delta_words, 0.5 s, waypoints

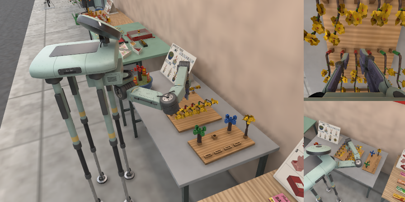R 148 934 1417, -2 100 3, 94 1 35, 30. Base. Camera 1070, -5 56 83, 100 8 0

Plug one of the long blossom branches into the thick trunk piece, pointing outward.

R right 9 down 28 near 13 tipright 1 B500500500
